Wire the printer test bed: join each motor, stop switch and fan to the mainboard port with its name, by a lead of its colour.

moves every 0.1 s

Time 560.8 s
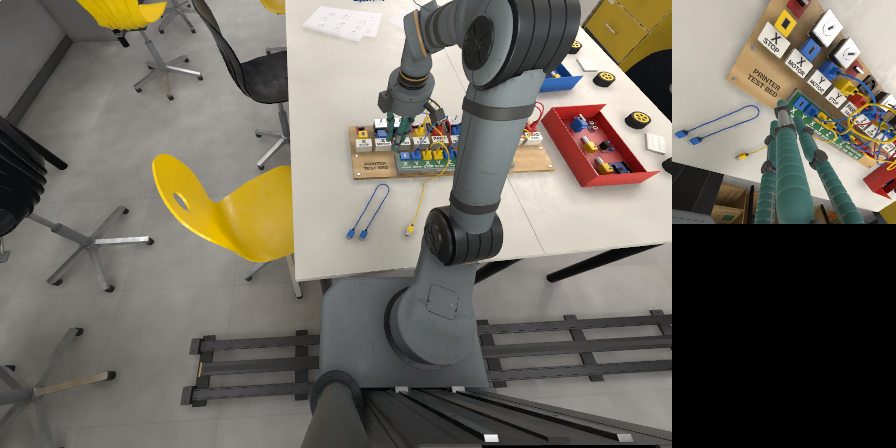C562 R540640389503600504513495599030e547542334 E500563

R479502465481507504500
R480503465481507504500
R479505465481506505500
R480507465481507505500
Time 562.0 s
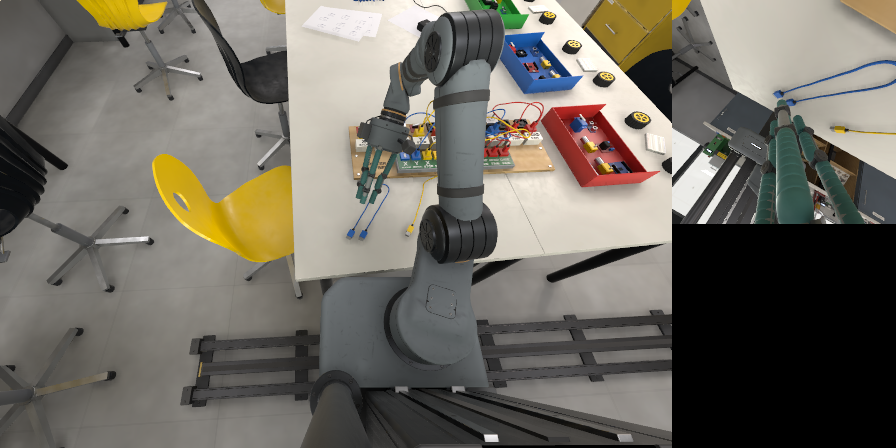C562 R517652350470570435530572563030e544559357 E500563

R493520487485507508500
R495518490487506507500
R497514494491505505500
R499509497494503503500
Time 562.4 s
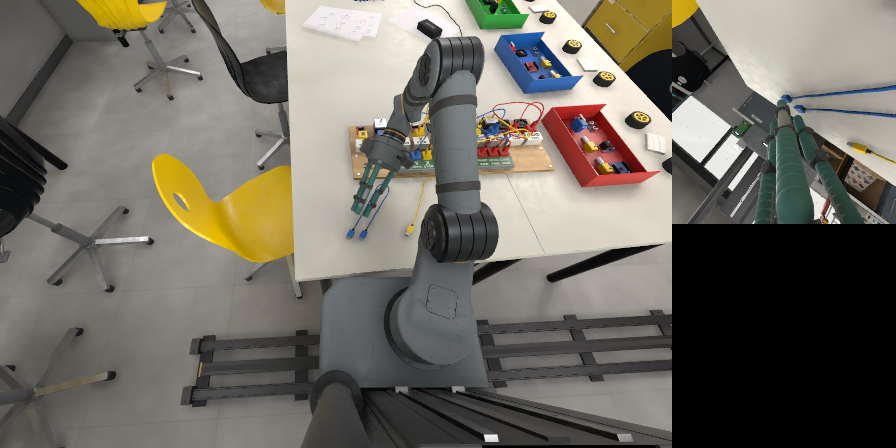C562 R514659345458552426526585545030e548572367 E500563

R500504499
hold
hold
R504500493500500500500
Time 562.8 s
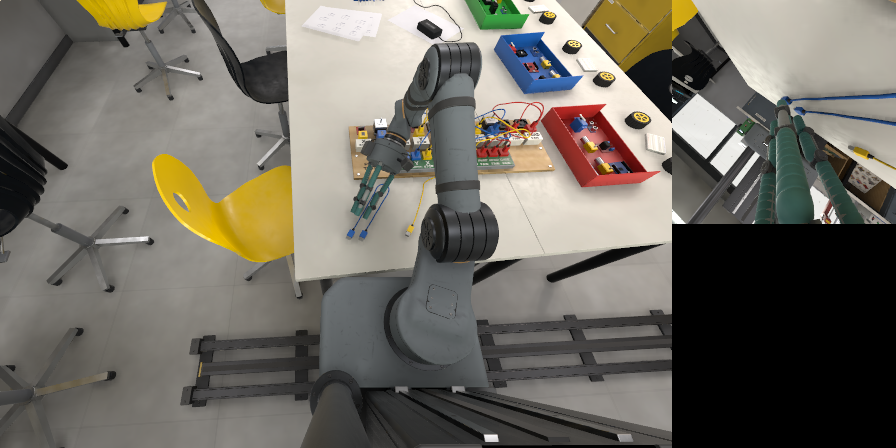C562 R514660345456550425526586543030e548574368 E500563

R508500486
R512499480500499500500
R512500479
R508506484500499500500
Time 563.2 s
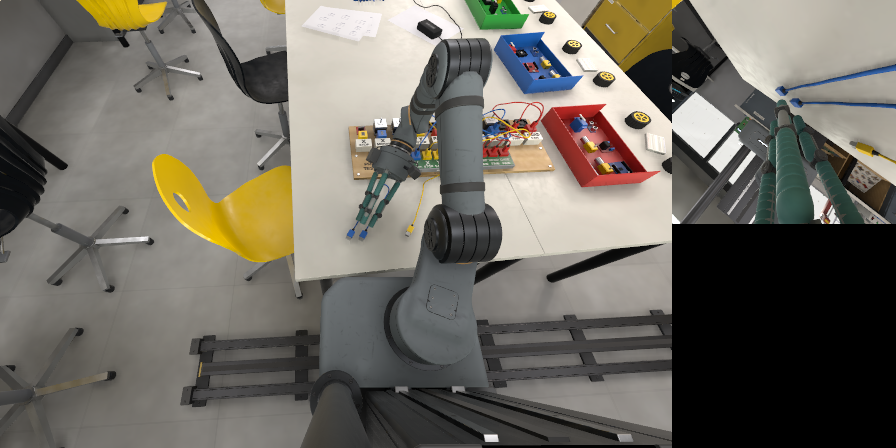C562 R518660338457550425525587543030e551572366 E500563

R502512490
R499513495
R499511497
R499508499
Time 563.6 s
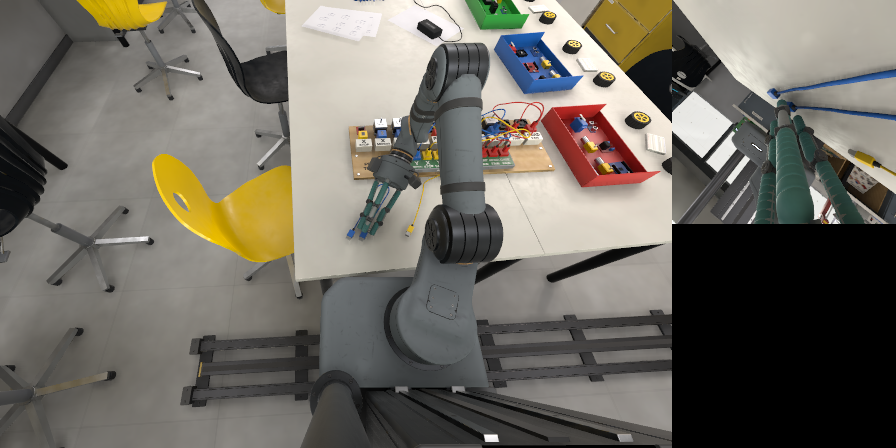C562 R519665334457550425525587543030e551575367 E500563

R500506500500500500471
R500504501
R500504501
hold
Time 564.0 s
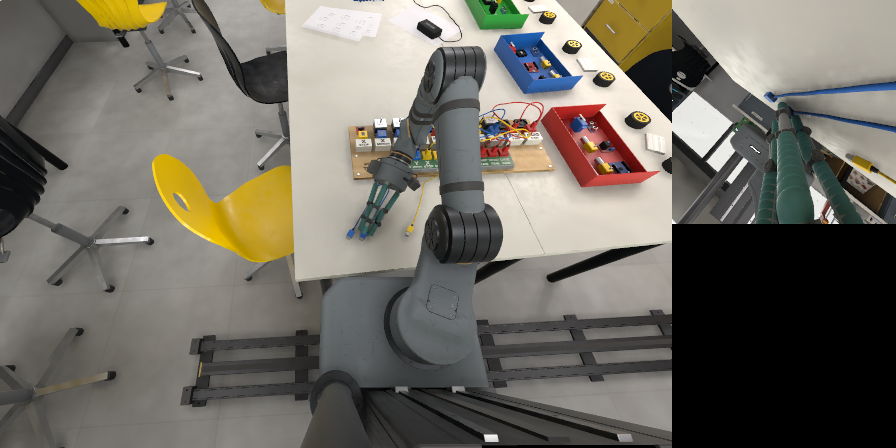C562 R519667335457549424525587543022e551576368 E500563

hold
hold
hold
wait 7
R500499500
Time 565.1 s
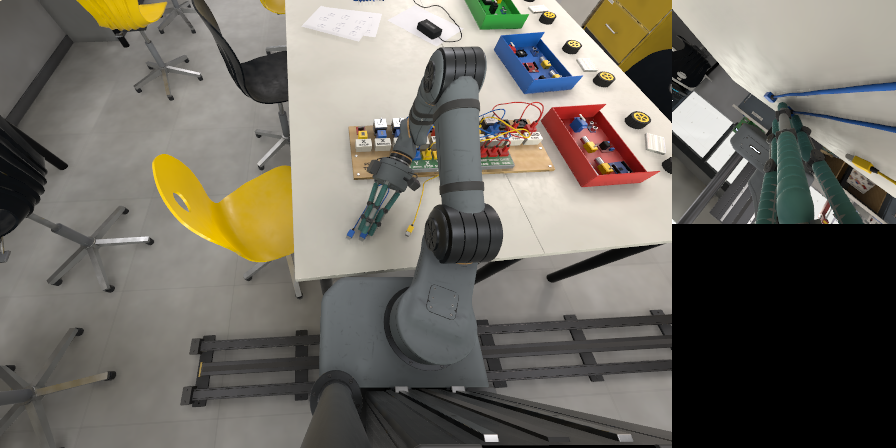C562 R519667335457549424525587543020e551576369 E500563

R500494500502500499500
R501485500504502498500
R502477500506505496500
R504474501509508494500
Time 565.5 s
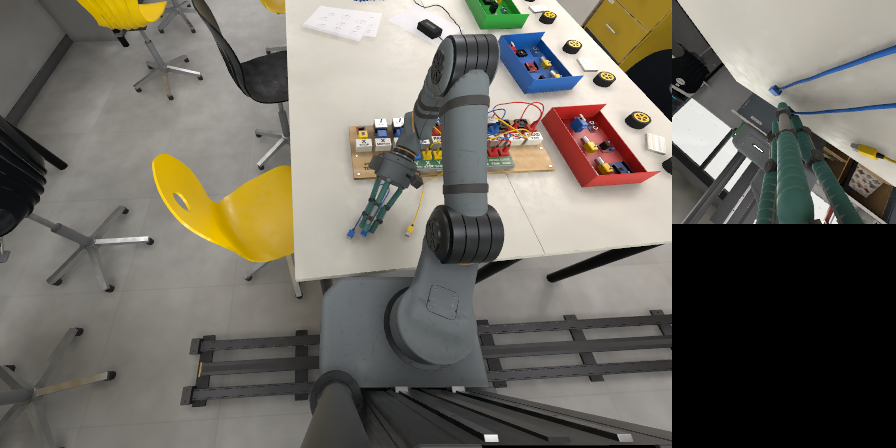C562 R519661334456555429529583547020e552567363 E500563

R506474502511509492500
R509475504512510491500
R511477507512510491500
R512479511512510490500
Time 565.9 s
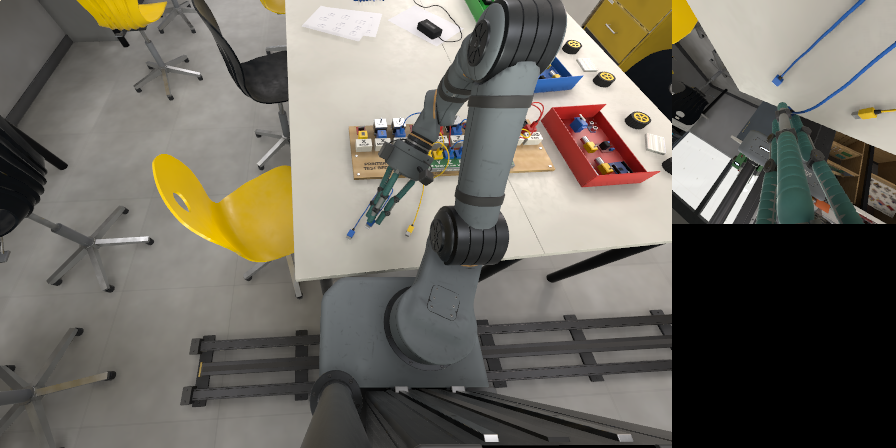C562 R523651336455573448547568556020e556548343 E500563

R513481513511510489500
R515483515510510489500
R516484518510511489500
R517486521510511488500
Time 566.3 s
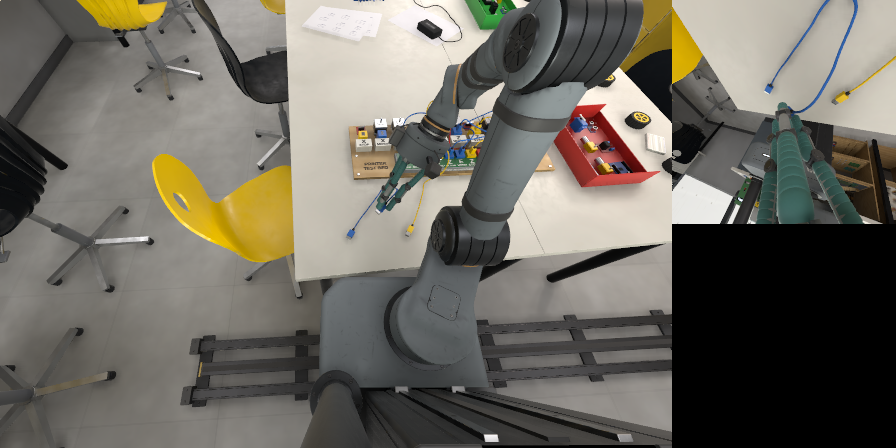C562 R528644341461585465564552557020e556538324 E500563

R517489522510510487500
R517491525509510486500
R517493527509510486500
R517495529509510486500
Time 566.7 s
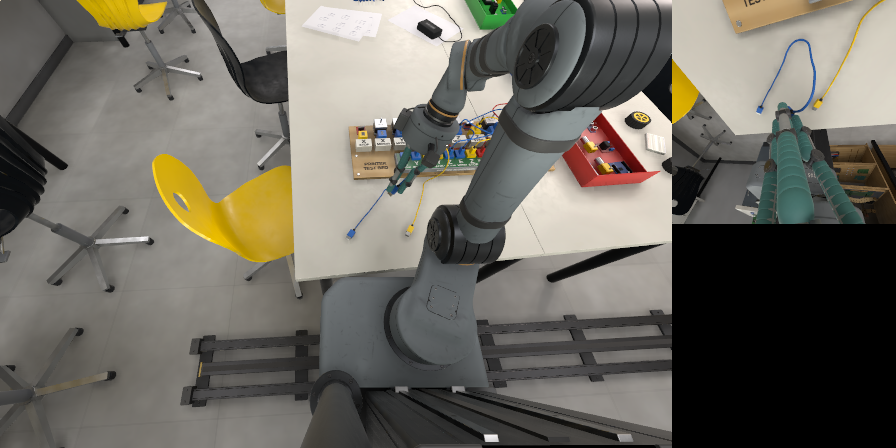C562 R536639352475595484581530551020e554536315 E500563

R516497530508510486500
R515499532507511485500
R514501533507511485500
R513503533507510485500
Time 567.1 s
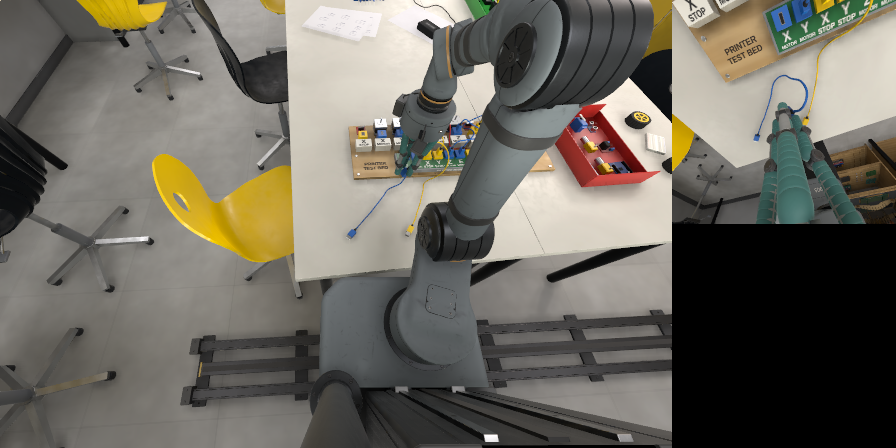C562 R544638366497600498593503538020e549536317 E500563

R512505533506510484500
R509507533505510484500
R507510534505511483500
R505512533504511483500
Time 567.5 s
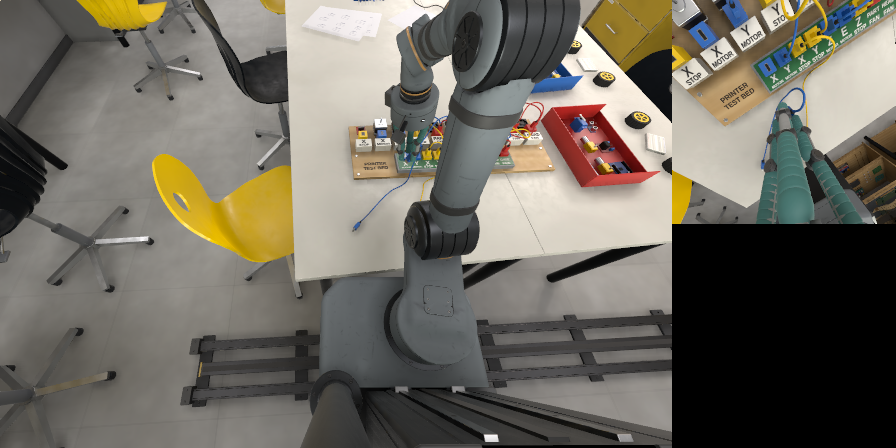C562 R548640379518598503595482525020e540538328 E500563

R502514532503510484500
R500515530503509484500
R498516526503509485500
R497513519502507488500
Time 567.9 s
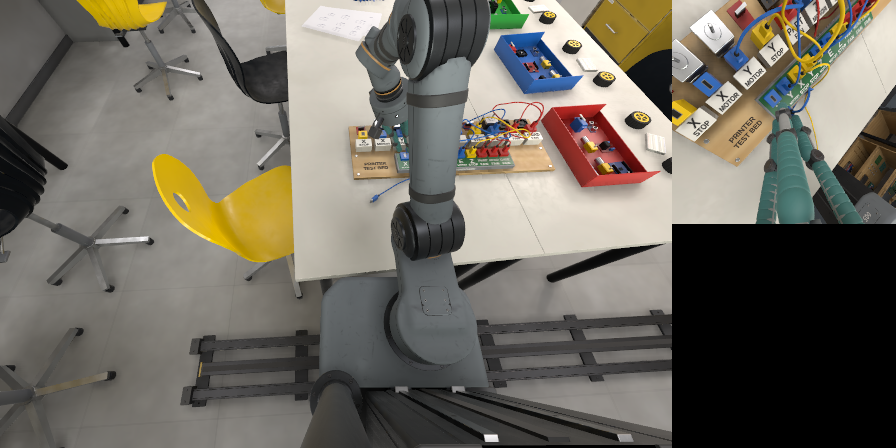C562 R549647394543590503590457507020e528547345 E500563

R498509512501504492500
R499505505500502496500
hold
hold
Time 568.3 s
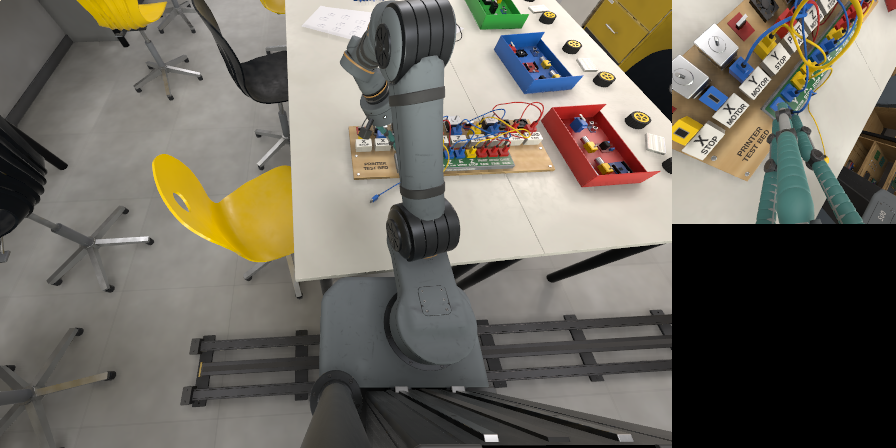C562 R548649397550587501587450503020e524551350 E500563

hold
hold
hold
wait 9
R503505501
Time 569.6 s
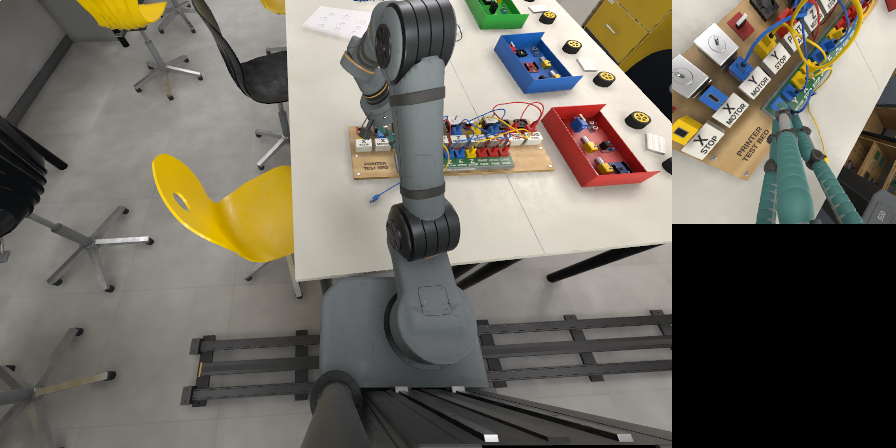C562 R548649397550587501587450503020e524551350 E500563

R505511501500499499500
R505513501
R502511501
R500508500
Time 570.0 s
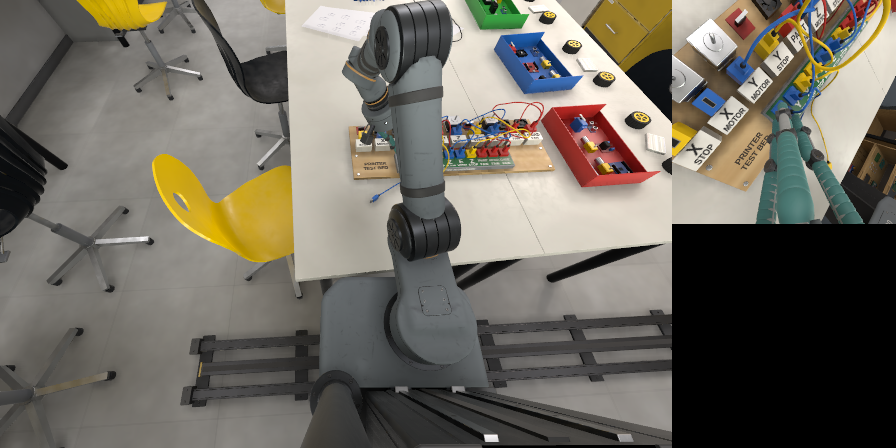C562 R550654398551586502586449504021e524553353 E500563

R500506500
hold
hold
R501502500
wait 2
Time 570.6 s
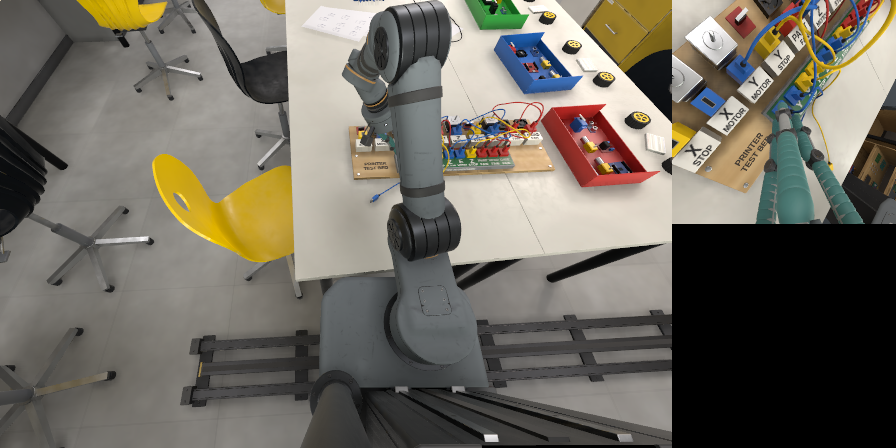C562 R550655398551586502586449504020e524554353 E500563

R501505500
R501508500
R501510500
R502510500
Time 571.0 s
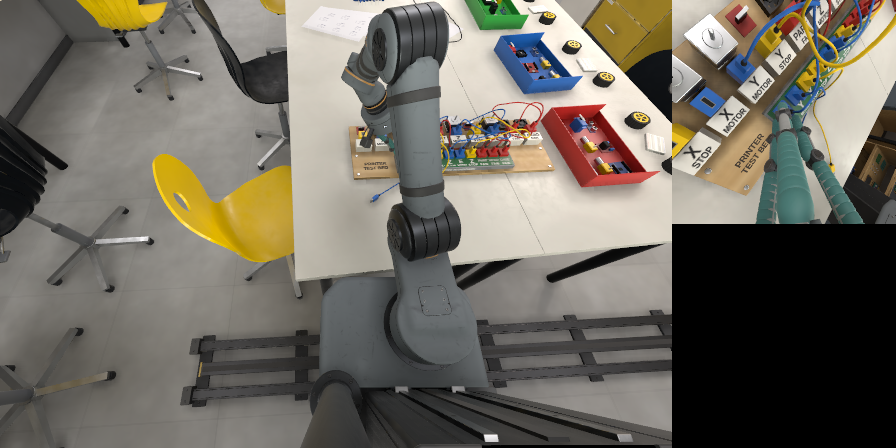C562 R550656398552586502586448504020e523554354 E500563

hold
R502509500
hold
R502508500
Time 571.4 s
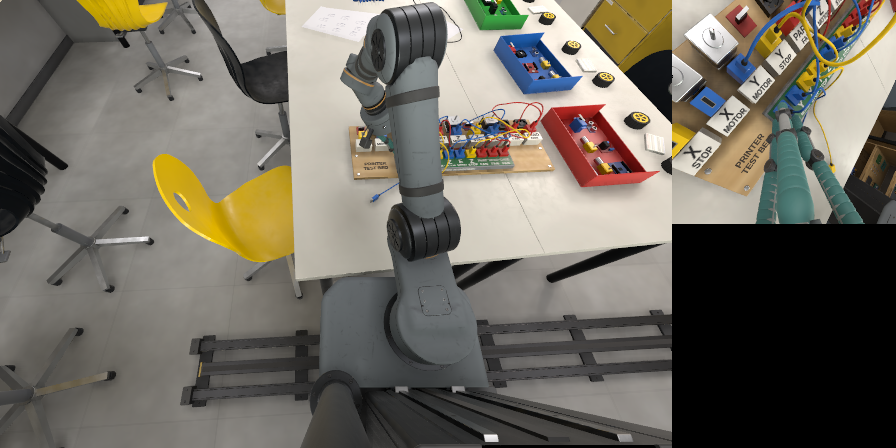C562 R550656398552585502585448504020e523555355 E500563

R501503500
R501499499
R500498499
R500498499
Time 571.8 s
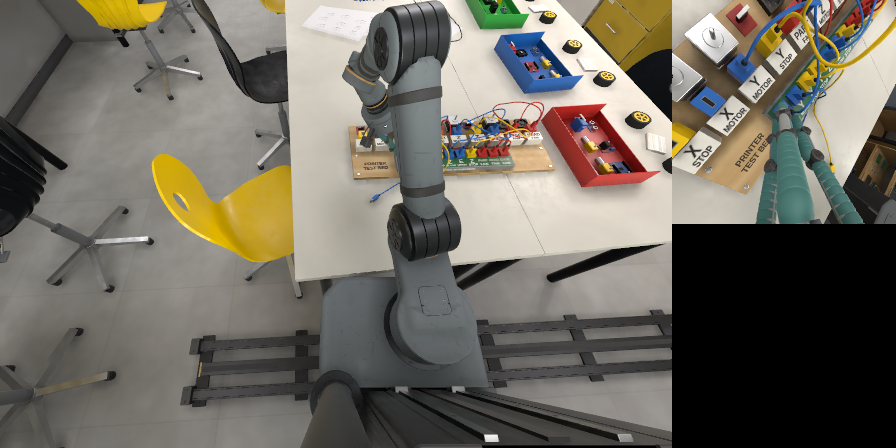C562 R550656397550586502586450504020e524554353 E500563

hold
hold
hold
hold
hold
hold
hold
hold
hold
R500498499
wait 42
R500498499499500499510
R500498499499500499505
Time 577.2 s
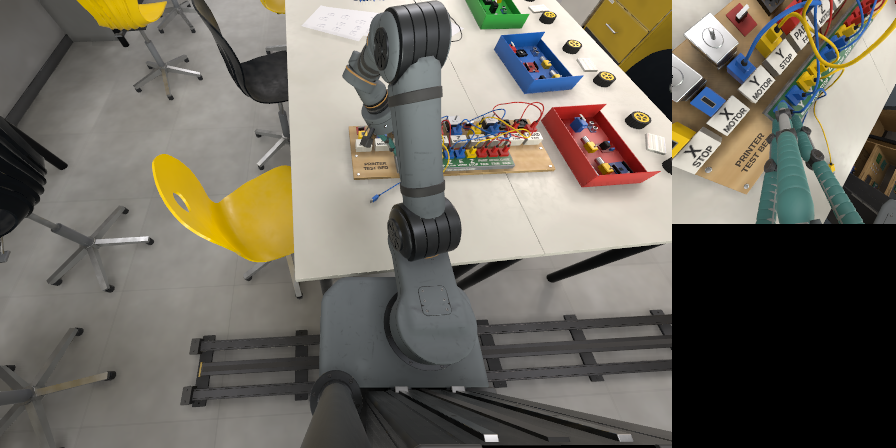C562 R550656397550586501586450504020e524554353 E500563

hold
hold
hold
R498497500
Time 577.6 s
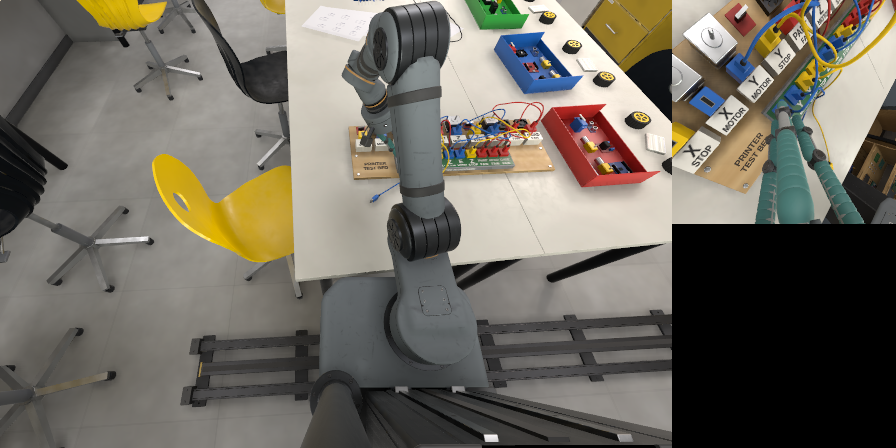C562 R550656397551586501586449504025e524554353 E500563

R495492500
R491484500500499502500
R487476500500498504500
R484469498500496508500
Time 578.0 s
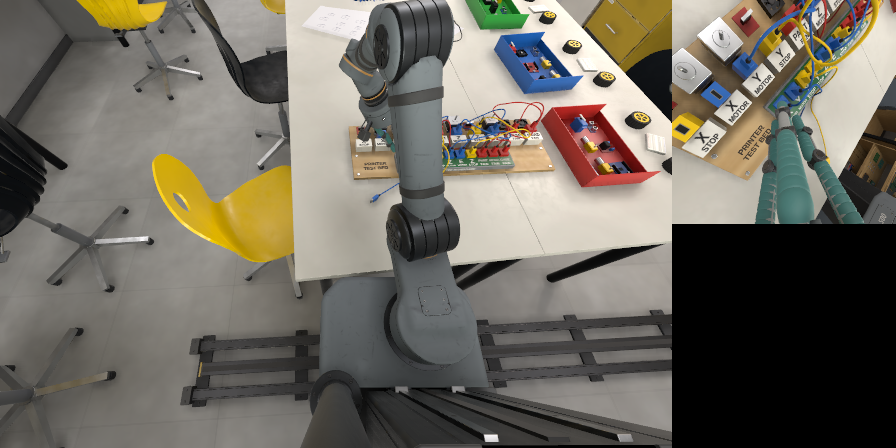C562 R546649397548587502587452506025e523551350 E500563

R482465495499495513500
R484466493498494515500
R487469492498493517500
R490474490497492517500
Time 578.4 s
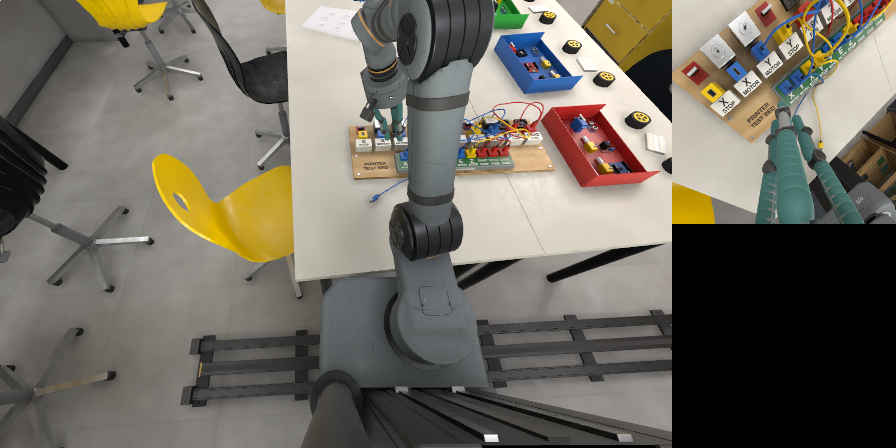C562 R540636395532595504594468513025e530543339 E500563

R493477488496492518500
R495483487496492518500
R497488486495493517500
R498493484494493517500
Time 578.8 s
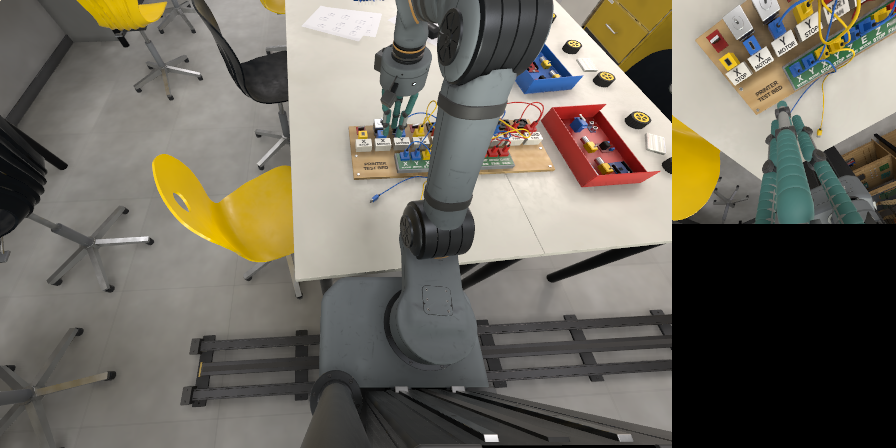C562 R537628390506600502596494526025e540540332 E500563

R500497483494492517500
R502502483494492517500
R502506483494493517500
R502512483493493516500
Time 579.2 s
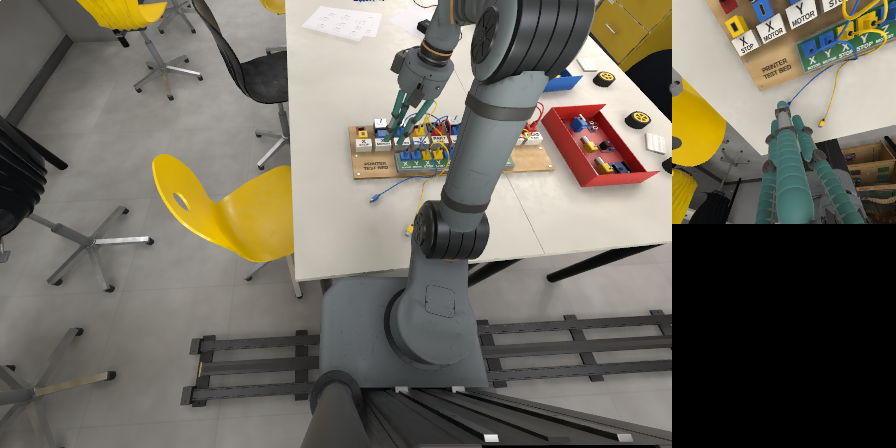C562 R536627382478597491590523537025e550540332 E500563

R503517483493492516500
R503521484492492516500
R503525485492493515500
R501531486491493515500
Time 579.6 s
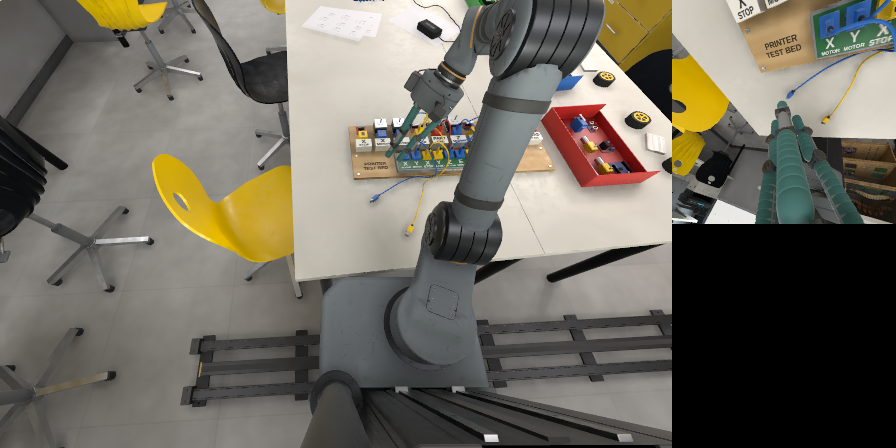C562 R537636375458588477577548542026e560545340 E500563

R500535487491492515500
R500538489491492514500
R499539491492493512500
R497533493493495510500
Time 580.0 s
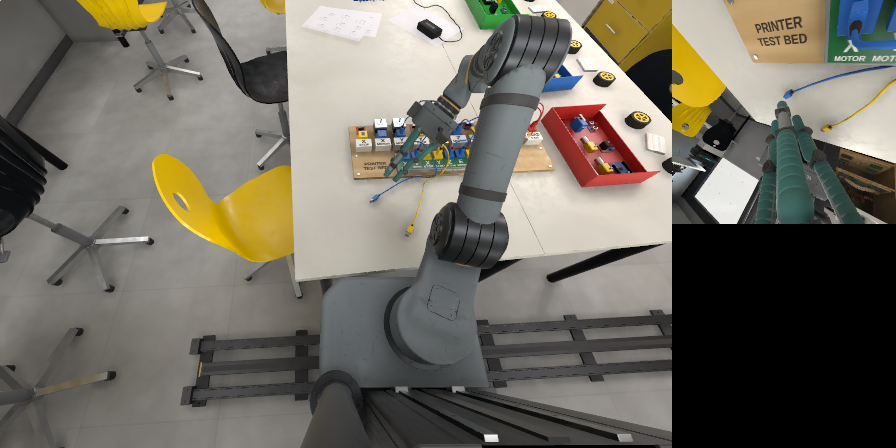C562 R537650370445574462561567542026e568560356 E500563

R497523496496497507500
R499513498498498503500
R500505499
hold
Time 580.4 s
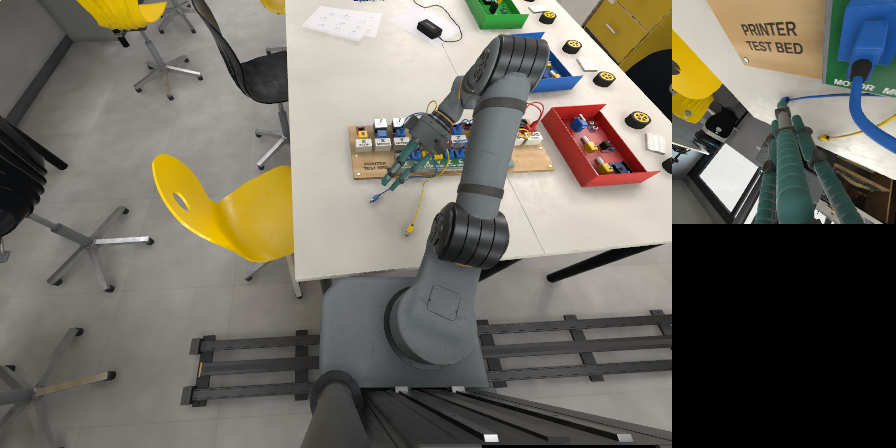C562 R536659369441566455553575540025e570569361 E500563

hold
R494503495500499500497
R487506490500497500500
R485510489500497500500
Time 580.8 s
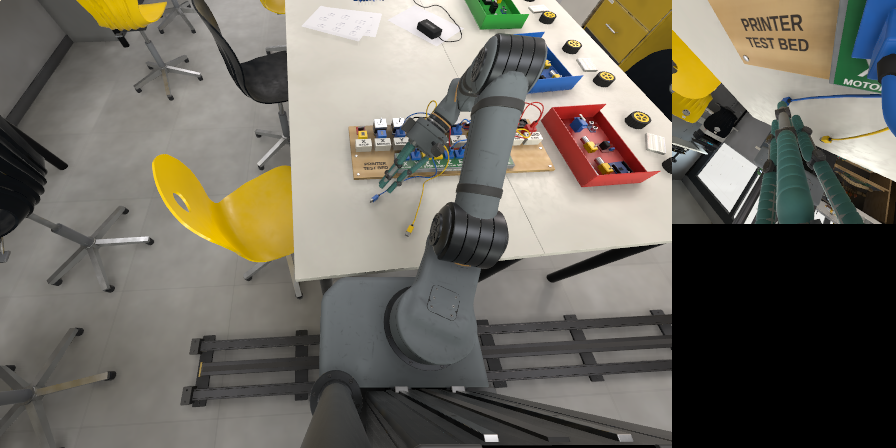C562 R534660367441567454552575541024e568568362 E500563

R487512490500498500500
R492513493
R496512496
R498509499
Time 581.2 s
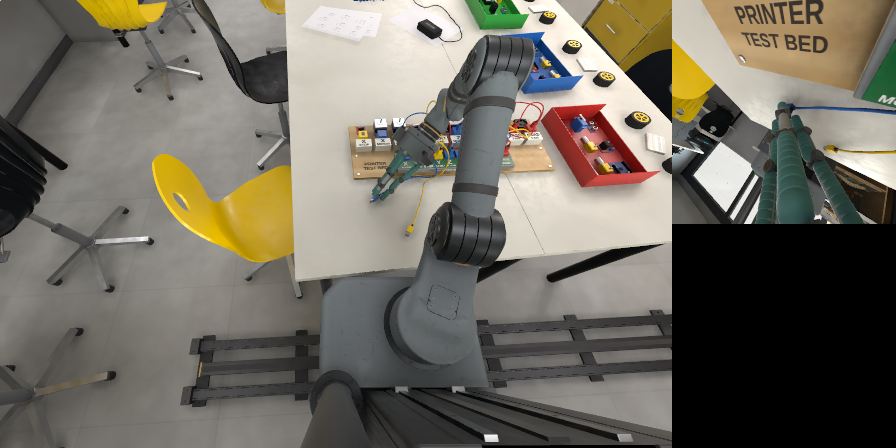C562 R530665363442566452551575542023e566570363 E500563

R500505500500500499478
R501504500
R501503500
R500502501
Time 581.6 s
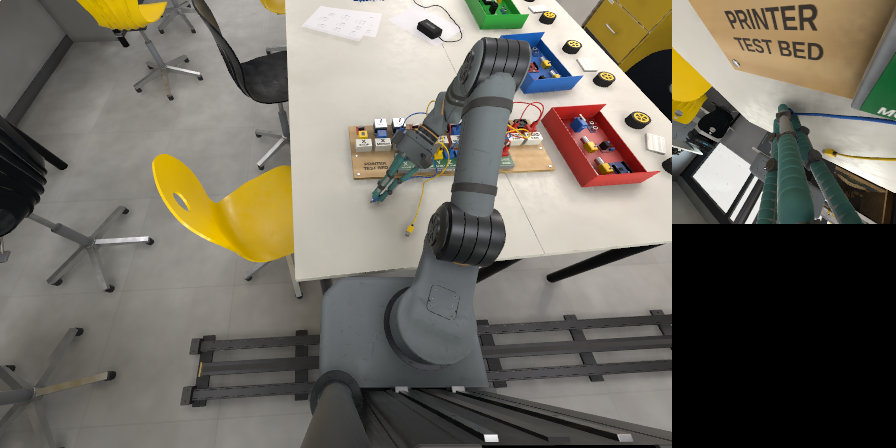C562 R530667363443567452552574542014e566571364 E500563

hold
hold
hold
hold
hold
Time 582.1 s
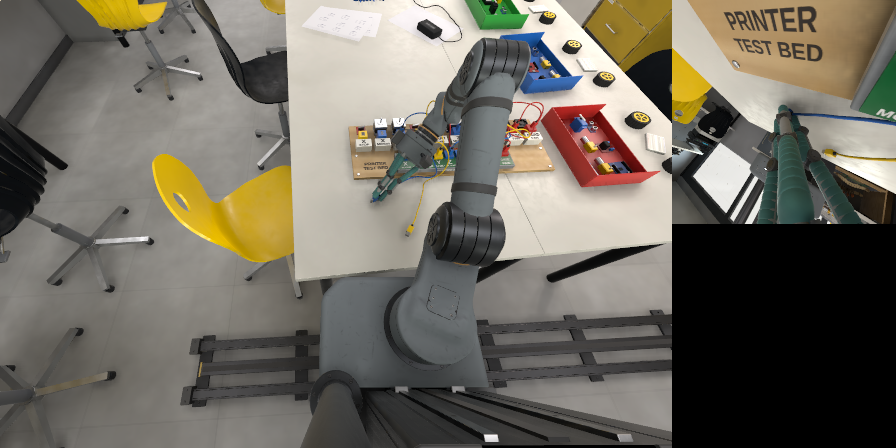C562 R530667363443567452552574542012e565571364 E500563

Re503501497
hold
Re506503493
hold
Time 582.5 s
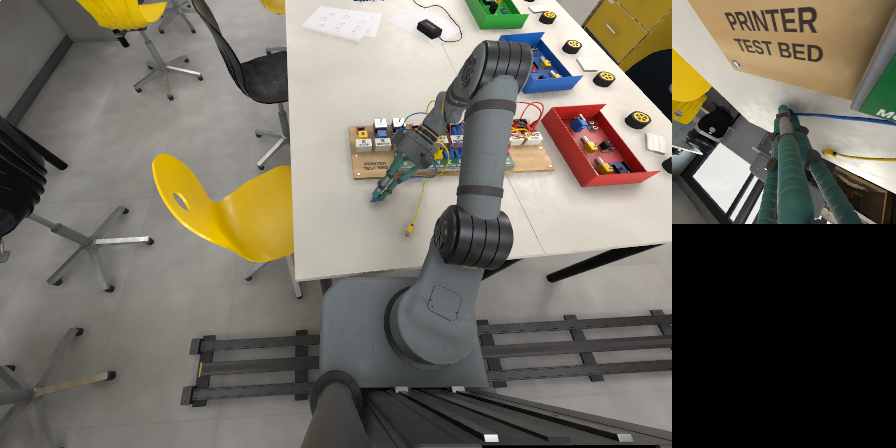C562 R530667364443567452552574542012e567572363 E500563

Re505503493
Re506505492
R500498500
R500494499501500500500
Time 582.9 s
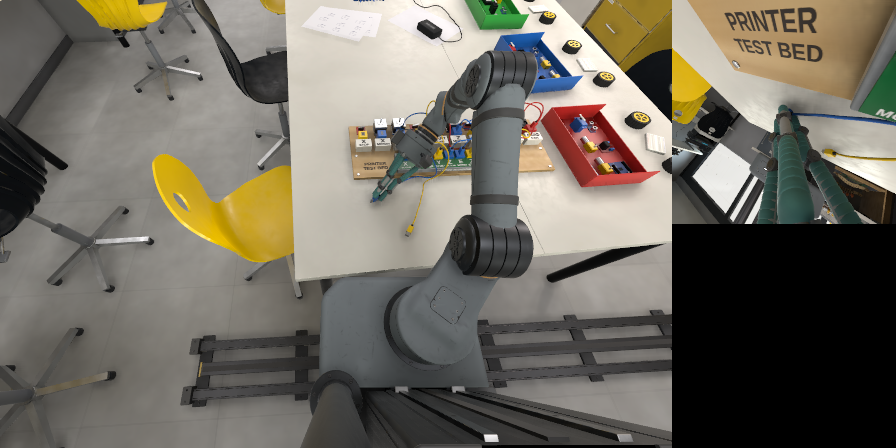C562 R530667364443567452552574542012e569574361 E500563

R499485500502498499500
R499475501504496496500
R499467503507494493500
R498462504509492490500
